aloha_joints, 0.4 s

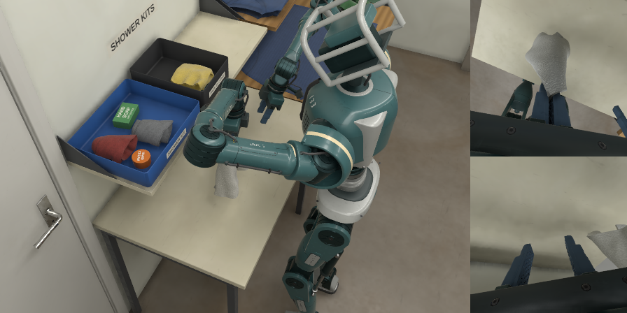R joints 92 53 -108 140 -119 65 -119, 337 -124 1021, 27 23 -93, -55 83 5, 48. L joints 118 34 -111 123 -72 75 -85, 343 104 1111, -1 1 -100, 22 -98 -1, 3. Torso joints 501. Base. Camera -107 1062 2255, 28 -59 -76, -91 -41 -1
[2.061, 0.597, -1.939, 2.154, -1.256, 1.301, -1.484, 0.03, 1.611, 0.921, -1.883, 2.448, -2.069, 1.142, -2.081, 0.43, 0.501, 0.000, 0.000, 0.000]

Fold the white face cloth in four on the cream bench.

[2.085, 0.606, -1.993, 2.171, -1.262, 1.258, -1.346, 0.04, 1.583, 0.946, -1.932, 2.451, -2.169, 0.972, -2.249, 0.43, 0.500, 0.000, 0.000, 0.000]
